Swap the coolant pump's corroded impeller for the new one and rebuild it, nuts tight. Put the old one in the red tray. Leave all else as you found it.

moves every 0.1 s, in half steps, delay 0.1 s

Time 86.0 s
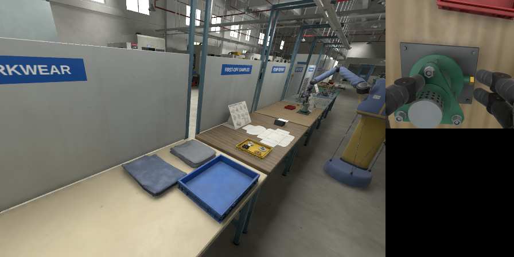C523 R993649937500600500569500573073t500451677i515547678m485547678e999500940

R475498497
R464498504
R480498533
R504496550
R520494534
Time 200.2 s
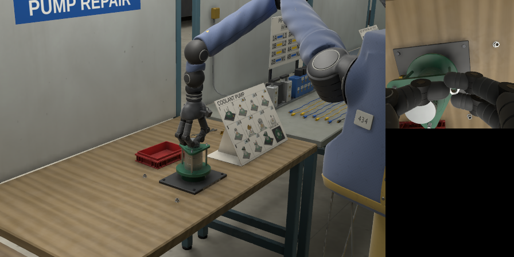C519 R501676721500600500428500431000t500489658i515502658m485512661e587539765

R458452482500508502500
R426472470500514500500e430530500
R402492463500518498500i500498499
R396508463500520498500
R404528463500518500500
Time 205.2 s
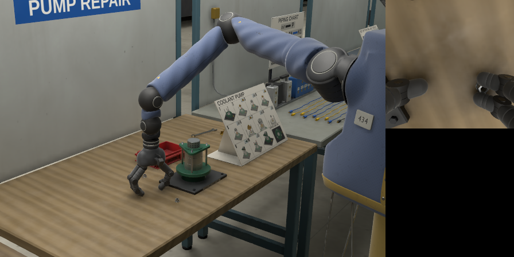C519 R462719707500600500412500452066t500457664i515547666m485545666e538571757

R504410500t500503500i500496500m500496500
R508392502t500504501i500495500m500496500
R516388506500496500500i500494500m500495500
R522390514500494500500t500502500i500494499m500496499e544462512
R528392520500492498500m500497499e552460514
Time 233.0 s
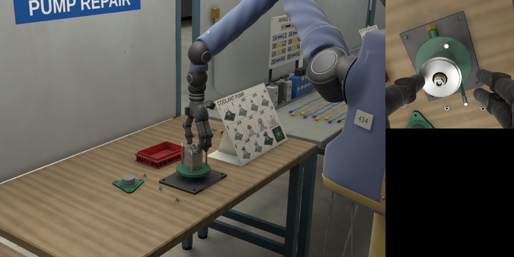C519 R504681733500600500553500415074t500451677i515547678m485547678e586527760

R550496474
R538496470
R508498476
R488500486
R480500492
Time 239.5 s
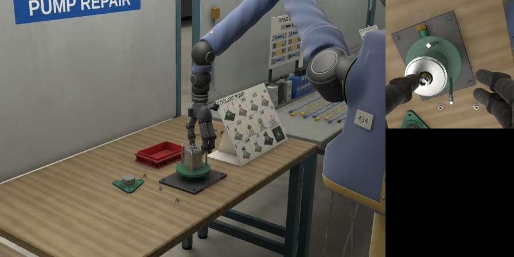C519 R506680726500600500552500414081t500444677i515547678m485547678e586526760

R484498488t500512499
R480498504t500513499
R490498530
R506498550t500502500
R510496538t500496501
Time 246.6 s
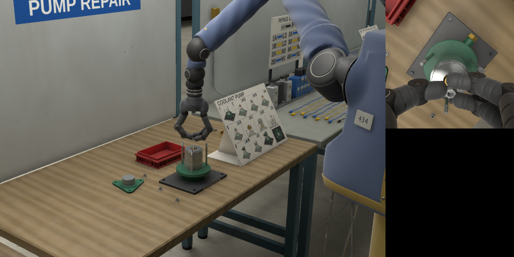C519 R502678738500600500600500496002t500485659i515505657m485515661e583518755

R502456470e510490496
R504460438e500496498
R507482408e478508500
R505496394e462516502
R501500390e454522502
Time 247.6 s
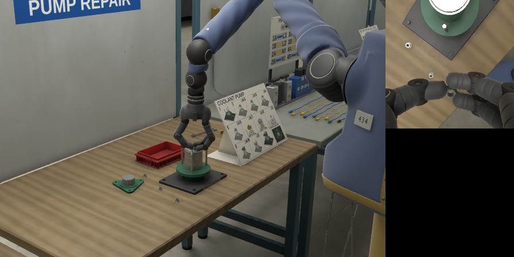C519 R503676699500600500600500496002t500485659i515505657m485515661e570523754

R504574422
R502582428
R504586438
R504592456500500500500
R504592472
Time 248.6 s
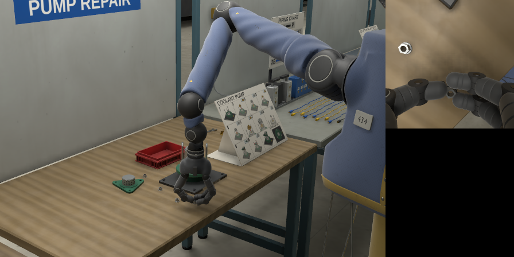C519 R504717675500600500600500496002t500485659i515505657m485515661e535561753

hold
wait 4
R502496500
hold
hold
hold
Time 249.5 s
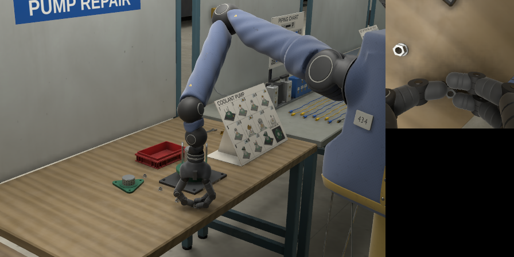C519 R504719675500600500600500496002t500485659i515505657m485515661e534563753

R504500500
R504504500
R502508500
R502510498
R502510498
R502496500
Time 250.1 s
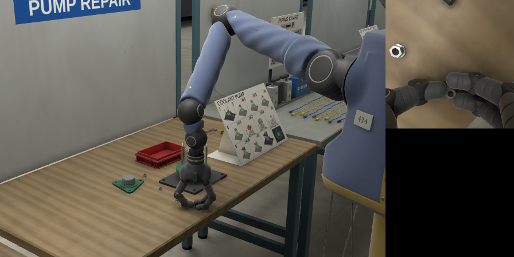C519 R504721676500600500600500496002t500485658i515505657m485515660e533564753

hold
hold
hold
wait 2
Rt500505497m500494498
Rt500501499m500498499
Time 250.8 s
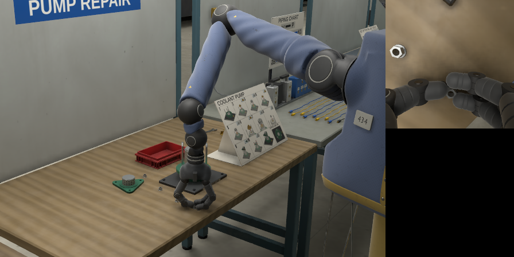C519 R504721676500600500600500496002t500486658i515505657m485515660e533563753

Rt500499500i500501500m500501500
R502498498t500497500i500503500m500503500
Rt500496500i500504500m500504500
Rt500495500i500506500m500505500
R504496498t500488501i500517502m500513500
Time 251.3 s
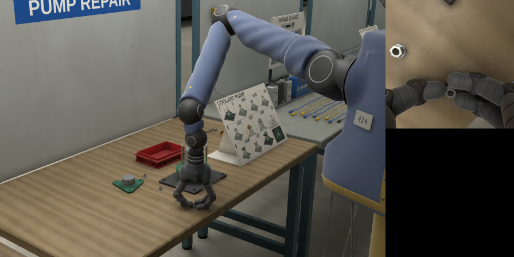C519 R504721676500600500600500496007t500483658i515507657m485517660e533564753

Rt500482501i500520503m500521504
Rt500482508i500529516m500528517
Rt500475517i500529519m500532518
Rt500478516i500524515m500533516
Rt500485510i500523510m500535511
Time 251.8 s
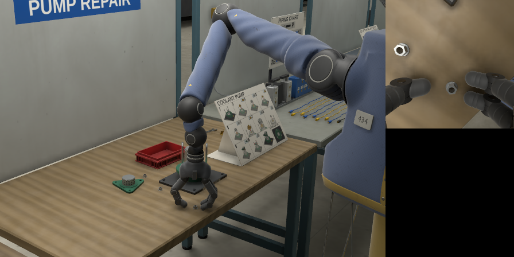C519 R503718675500600500600500496050t500460667i515532669m485532669e534562753

Rt500485505i500522506m500533506
Rt500485502i500521504m500532503
Rt500489499i500518502m500530501
Rt500485499i500507500m500510500
Rt500498500i500503500m500503500
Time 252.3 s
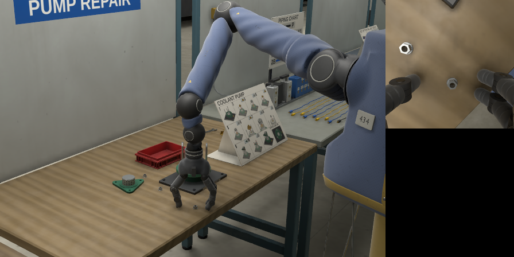C519 R503716675503600500600497496085t500444676i515550678m485554679e534562753

Rt500503501i500501500
Rt500509501i500499501m500496501
Rt500512501i500499501m500495501
Rt500510501i500500501m500497501
Rt500508501i500501501m500497501
R506528502t500507500i500502501m500498501
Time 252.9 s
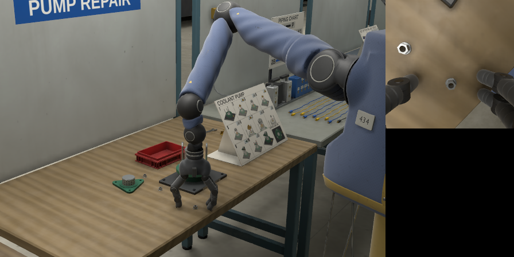C519 R503716675501600500600499496086t500442676i515549677m485554677e534561753

R506514502t500506500
R504496502t500506501
R504472502t500504501i500503502
R504448500i500502501
R506428500500502502500t500498500i500502500m500500501
R506424504500504502500m500501500
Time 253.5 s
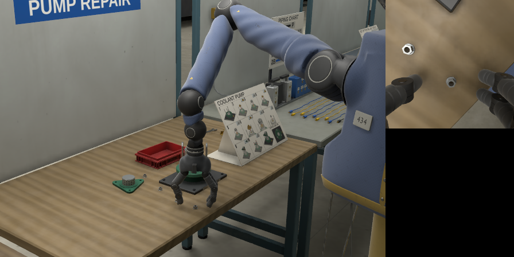C519 R503711676500600500600500496082t500448677i515551678m485552678e537557753

R502426514500508500500i500501500
R502430522500510500500
R500434532500514500500
R500438538500518500500e558444504
R502440544500520498500
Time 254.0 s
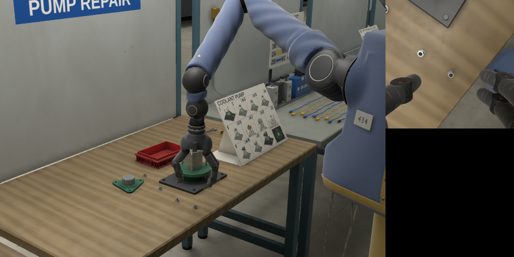C519 R504691681499600500599501486085t500446677i515553678m485553678e552537754

R502442548500522500500
R500446552500524500500
R500450554500526500500
R502454558500526500500
R502460560500528500500
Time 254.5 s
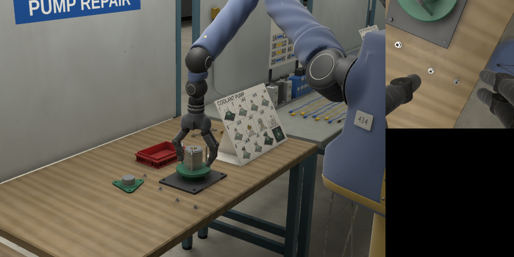C519 R503678695500600500594500465085t500446677i515553678m485553678e568523754

R502470566500530500500
R500480570500532500500
R500490572500534500500
R500494572500534500500
R500496572500534500500
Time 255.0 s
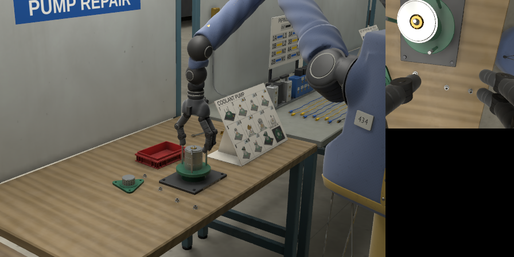C519 R503672711500600500582500443085t500446677i515553678m485553678e578518753

R500496572500534500500
R500498572500534500500
R502502570502532500500e514512510
R502518560502528500500
R500536544502522500500
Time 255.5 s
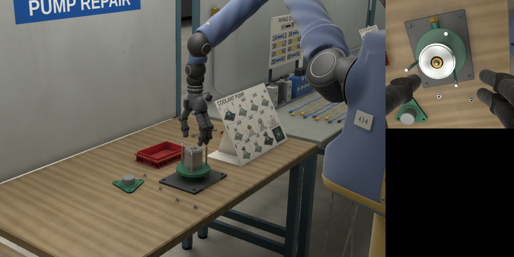C519 R503672730500600500561500420085t500446677i515553678m485553678e586517755

R500552522
R500556506
R500550498
R500536496
R502518496
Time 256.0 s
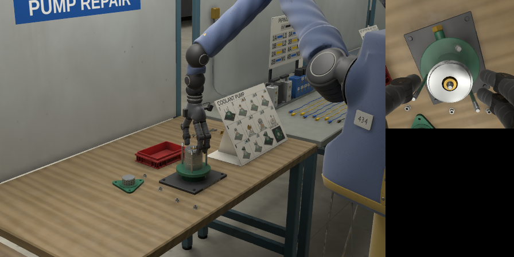C519 R502685736500600500553500415085t500446677i515553678m485553678e581524758

R504504498
hold
hold
hold
hold
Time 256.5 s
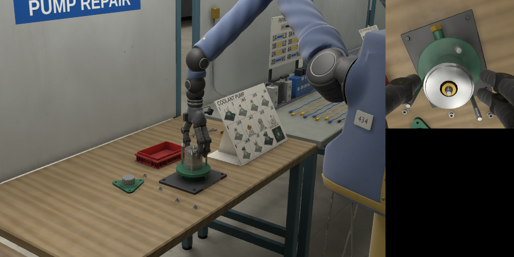C519 R502688736500600500553500415085t500446677i515553678m485553678e580525758

R498498498
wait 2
Rt500501500i500499500m500499500
Rt500505500i500495500m500495500
hold
Rt500505500i500495500m500495500
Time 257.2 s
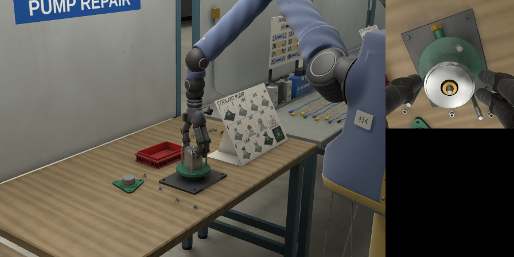C519 R502688736500600500553500415079t500448677i515550678m485550678e579526758

Rt500505497i500495497m500495497
Rt500505495i500495495m500495496
Rt500504494i500495492m500494492
Rt500499502i500496493m500495493
Rt500505500i500498501m500498501
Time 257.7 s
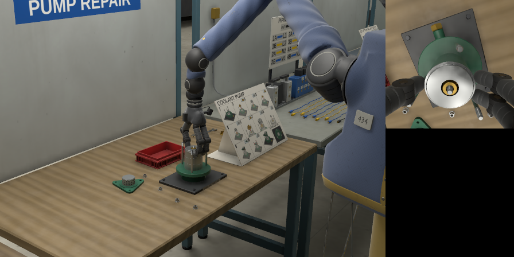C519 R502688736500600500553500415067t500453672i515543672m485543672e579526758

Rt500514498i500494503m500495503
Rt500522494i500489502m500489502
R502490498i500486499m500486499
R502480498t500519494i500485497m500485497
R502466498
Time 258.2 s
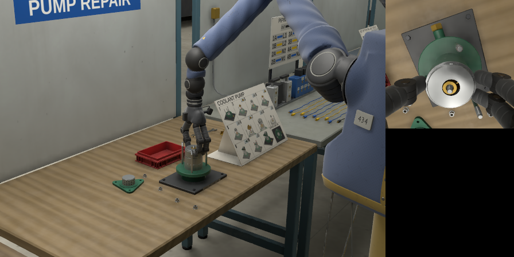C519 R502686736500600500553500415064t500457672i515543674m485543674e580525758

R502454498
R502448498
R500450498
R502462500
R500482498498500500500
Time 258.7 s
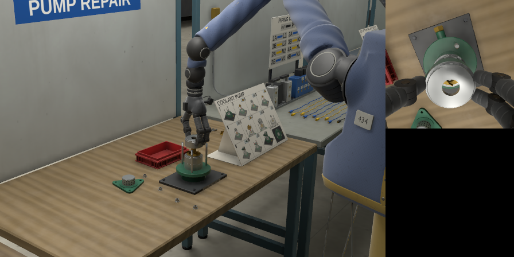C519 R502676736500600501553501415064t500456672i515543674m485543674e584519756

hold
hold
R500494496
R490482480e488510504
R476474462
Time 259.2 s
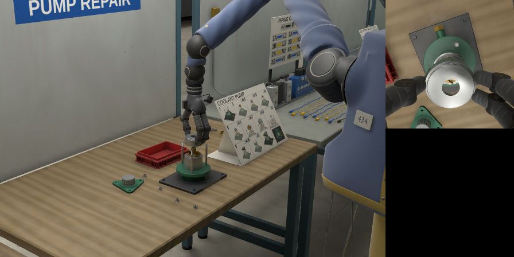C519 R502675736500600500553500415064t500456672i515543674m485543674e585519755

R456478436
R442490418
R433498408
R433502406
R435514408
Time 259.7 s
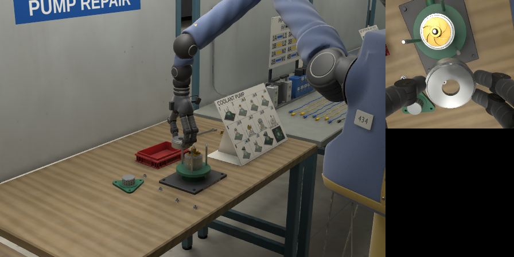C519 R488672717500600500553500415064t500456672i515543674m485543674e573523755

R438526412
R444544420e406584499
R448558424
R452570430
R454574434
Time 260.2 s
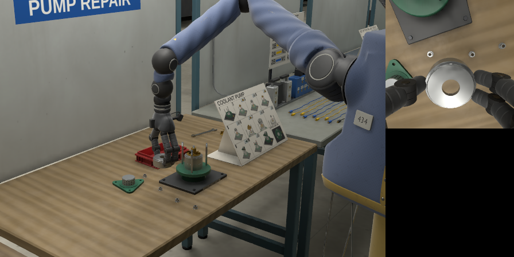C519 R472684696501600500553500415064t500456672i515543674m485543674e549541755

R462580442
R470584454
R484580472
R494568486
R500550496
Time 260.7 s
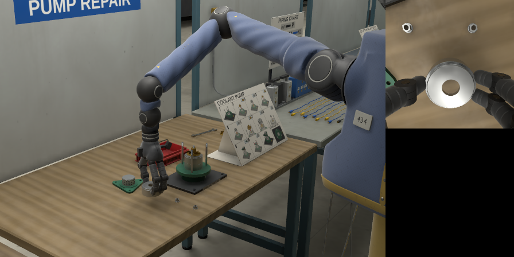C519 R464706684501600500553499415064t500456672i515543674m485543674e531565752

R502536500
R502518500
hold
hold
hold
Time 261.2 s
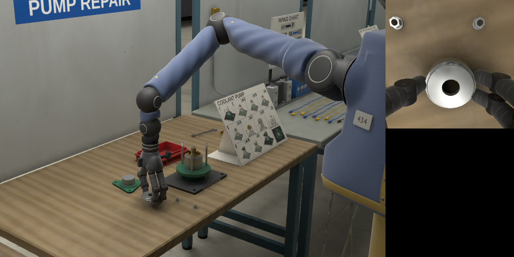C519 R464713684500600500553500415064t500456672i515543674m485543674e528571751

hold
hold
R504494500
hold
R504494500
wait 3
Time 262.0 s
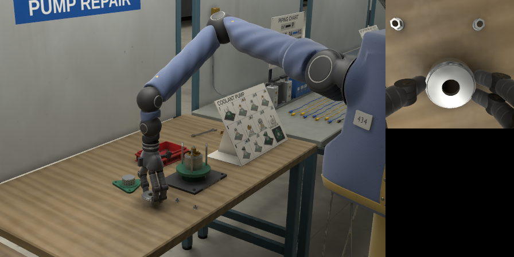C519 R464713684500600500553500415064t500456672i515543674m485543674e529570751

R504500500
R504504500
R504508498
R502508498
R502494500
hold
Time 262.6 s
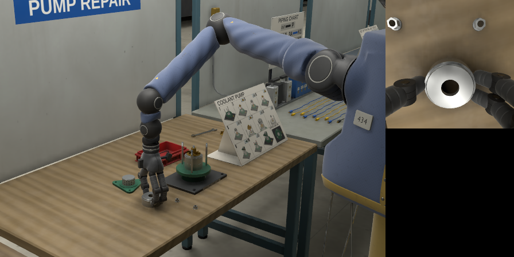C519 R464715684500600500553500415064t500456672i515542673m485542673e528571751

hold
hold
hold
hold
Rt500514497i500490498m500490498
Rt500505499i500496499m500497499
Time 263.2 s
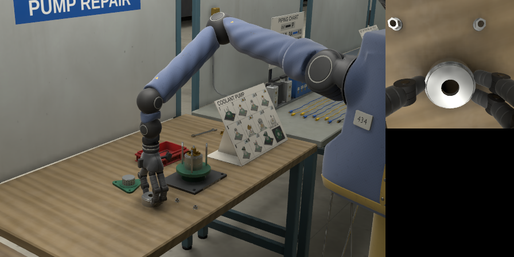C519 R464714684500600500553500415064t500455672i515542673m485542674e528571751

Rt500499501i500501501m500501501
Rt500498504i500502504m500502504
Rt500497504i500502504m500502504
Rt500497503i500503503m500503503
Rt500494501i500507501m500507501
hold
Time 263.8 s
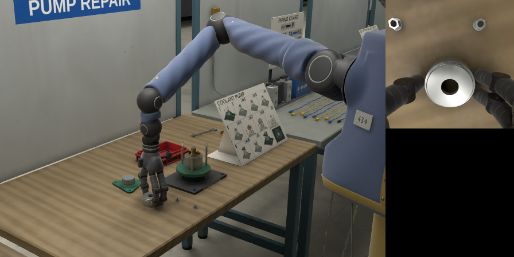C519 R464714684500600500553500415073t500451676i515546678m485546678e528570751

hold
hold
Ri500501500m500501500
Rm500501500
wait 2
R502494498
R502478498
R504460500
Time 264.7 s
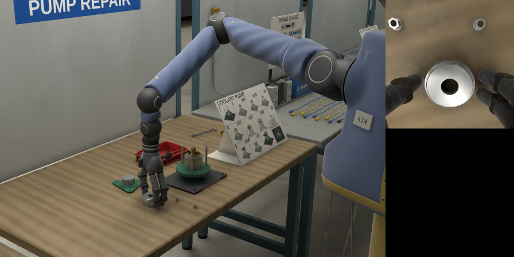C519 R464714684500600500553500415083t500447676i515552678m485552678e528571751

R504448500
R502448498
R500464498
hold
hold
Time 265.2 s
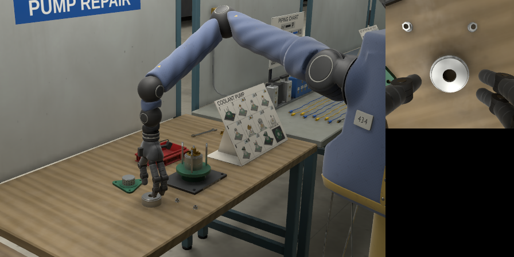C519 R464704684500600500553500415083t500447676i515552678m485552678e531565752

hold
R506478504t500504500i500496500m500496500
R510458508t500511492i500488490m500488490
R516442518t500512489i500488489m500488489
R524438526t500512486i500487485m500487485
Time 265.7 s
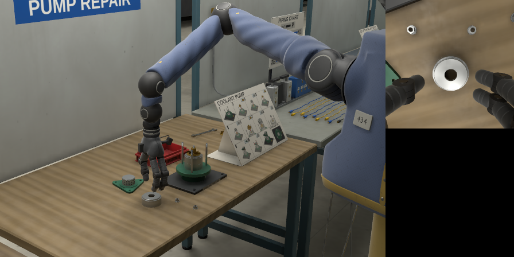C519 R465697686500600500553500415061t500457670i515540670m485541670e535559752

R530436538500502500500t500511489i500489490m500489490
R536436546i500489494m500489494
R538438550t500505497i500498498m500498498
R540440550t500503499i500496499m500496499
R540444552t500503500i500498500e562444506
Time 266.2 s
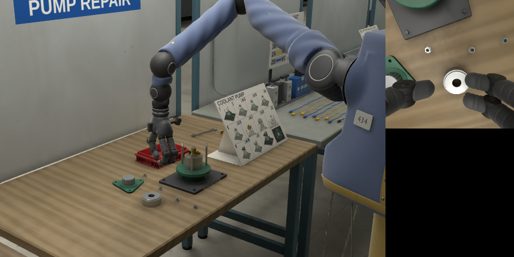C519 R473683696499600500552500415038t500469658i515529660m485529660e546543754

R542448554t500495504i500496499m500496499
R546458558t500501500i500501500m500500501
R550468562t500505498i500498500m500498500
R550480566t500509496i500496499m500496499
R552490568t500507497m500495498
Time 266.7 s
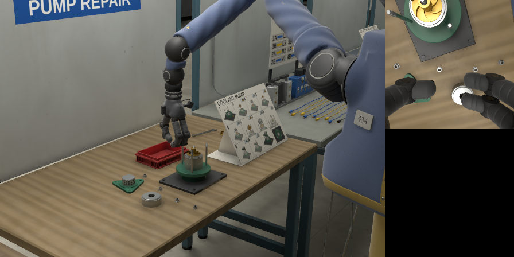C519 R485672713500600500552500415029t500473658i515525659m485525660e568525755

R552494568t500499501i500501501m500501501
R552496566i500503501m500503501
R552498566
R550502564e546490504
R540522552t500499500
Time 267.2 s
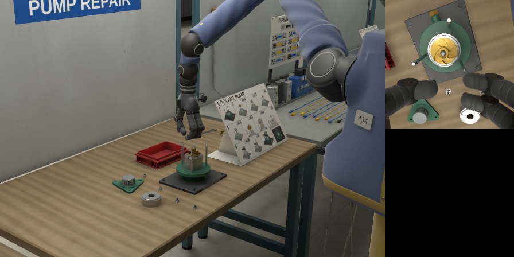C519 R497672730500600500552500415031t500473659i515526660m485526660e580519754

R530544536
R514558518
R504560506
R500550498
R502536496
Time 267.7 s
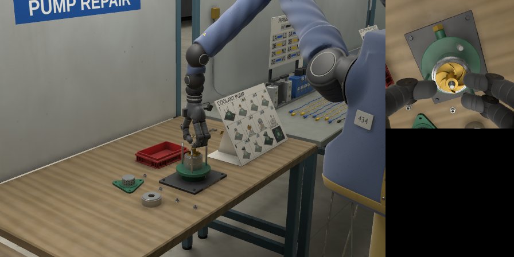C519 R502685737500600499552499415032t500472659i515526660m485526660e581523757

R502516496
R502504498
hold
hold
hold
hold
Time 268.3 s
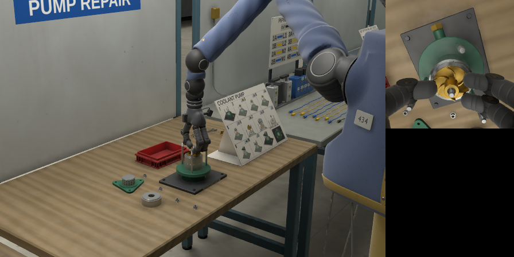C519 R502689737500600500552500415032t500472659i515526660m485526660e578526758

hold
R500498496
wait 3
Rt500505500i500495500m500495500
hold
Rt500505500i500495500m500495500
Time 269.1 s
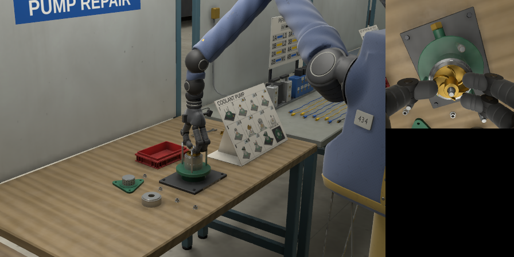C519 R502689736500600500552500415027t500475659i515524660m485524660e578526758

Rt500503500i500495500m500495500
Rt500502500i500495500m500495500
Rt500503500i500495500m500495500
Rt500503500i500495500m500495500
Rt500504500i500495500m500495500
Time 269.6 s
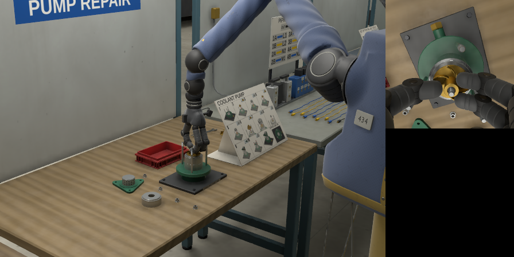C519 R502689736500600500552500415015t500479659i515517660m485517660e578526758

Rt500504500i500495500m500495500
Rt500499500i500499500m500498500
Rt500501499i500499499m500499499
Rt500503497i500498498m500498498
R502492498
R502480498t500504498i500497499m500497499
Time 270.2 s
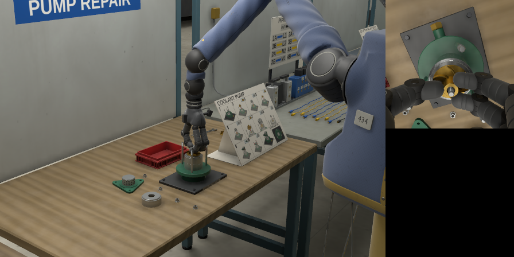C519 R502689736500600500552500415010t500481658i515513660m485513660e578526758

R502466498
R502458498
R502452500t500503499
R500452500e514488496
R500462500
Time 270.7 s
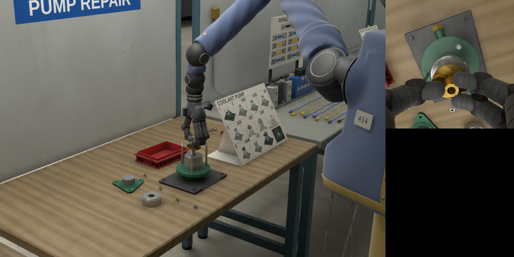C519 R502682736500600500552500415008t500482658i515513660m485513660e582521756

R500482498500498500500
hold
R500498498
hold
R494486500
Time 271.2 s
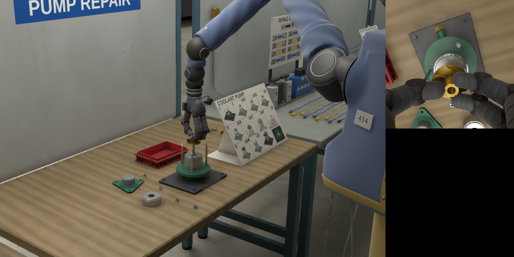C519 R502677736500600500553500415008t500482658i515513660m485513660e584519756

R480468506
R454464514
R426478524
R404494529
R394498531i500496499m500496498
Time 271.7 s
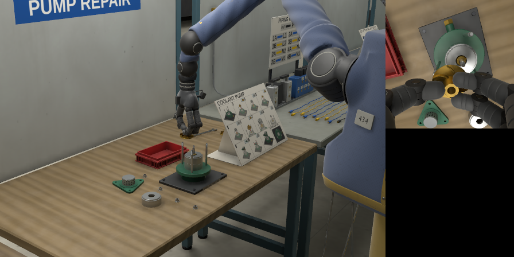C519 R492672739500600500553500415008t500483658i515513660m485513660e580519755

R394504531
R398510529
R404524529
R408538529
R412552530
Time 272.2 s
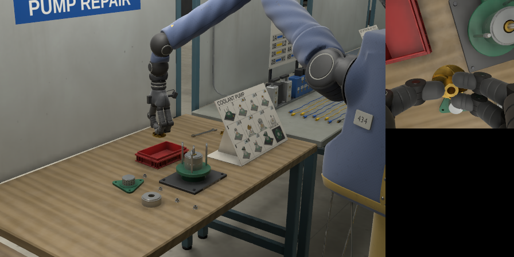C519 R462676749501600499553499415008t500482658i515512660m485513660e555533754

R416558528
R418562526
R420564526
R432572522
R448582518
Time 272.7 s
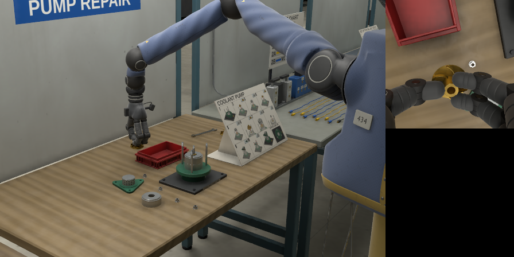C519 R442691755501600499553498415008t500482658i515512660m485513660e539549752

R466584512
R484576506
R498560500
R504544498
R504526498
